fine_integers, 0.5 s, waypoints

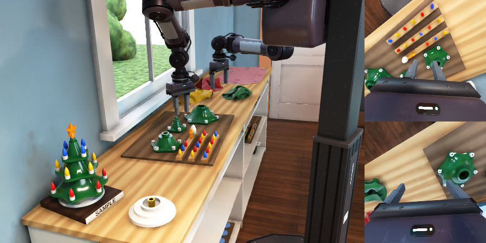R 582 -311 165, 0 0 -100, 0 100 0, 110. L 458 139 172, -1 0 -100, 26 97 0, 38. Base. Camera -417 1152 626, 61 -71 -35, -77 -64 -4
58173,-31097,16503,0,-31402,24,11000,45793,13887,17224,-4028,-31053,-19,3769,0,0,0

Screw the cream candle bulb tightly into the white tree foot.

58187,-31158,16440,-2,-31387,21,11000,48175,3627,8504,-6879,-30626,-33,3769,3,-2,-3
